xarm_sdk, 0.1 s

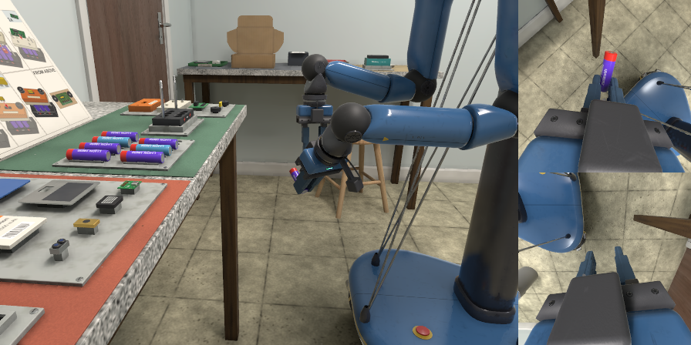R 377 -102 681, -3 13 -99, 98 18 0, 36. L 404 135 660, 36 -50 -79, -81 -58 0, 17. Base. Camera 418 980 1001, 10 -93 -35, -99 -11 0
right.set_servo_cartesian([377.2, -101.7, 681.2, -179.8, -7.9, 100.6])
right.set_gripper_position(326)
left.set_servo_cartesian([403.7, 135.4, 660.3, -179.7, -37.7, -54.6])
left.set_gripper_position(156)
base.move(0.0, 0.0, 0.0)

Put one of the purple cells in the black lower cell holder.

right.set_servo_cartesian([377.3, -101.7, 702.0, -179.8, -7.9, 100.6])
left.set_servo_cartesian([403.7, 135.5, 681.1, -179.7, -37.7, -54.6])
left.set_gripper_position(114)
base.move(-0.1, -0.1, 0.0)
